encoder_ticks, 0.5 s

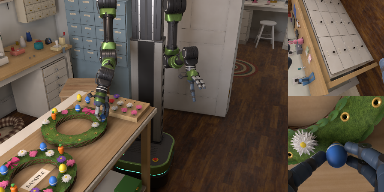R joints -19 28 74 -19 -66 -151, 674 -46 945, 0 0 -100, -99 14 0, 26, tips 0 -22 145, 12 21 147, -12 21 147. L joints 30 -8 132 0 -108 0, 459 439 1047, 71 41 -56, -49 -28 -83, 126, tips 0 75 145, 12 -74 147, -12 -74 147. Torso joints 706. Base. Camera 1920 541 1795, -85 -24 -47, -27 96 0
1827,2367,2890,1832,1292,336,26,0,-22,145,12,21,147,-12,21,147,2389,1957,3552,2049,815,2050,126,0,75,145,12,-74,147,-12,-74,147,706,0,0,2048

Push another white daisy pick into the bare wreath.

1825,2312,3089,1812,1134,342,52,0,-35,145,12,34,147,-12,34,147,2390,1956,3553,2049,815,2049,126,0,75,145,12,-74,147,-12,-74,147,706,0,0,2048
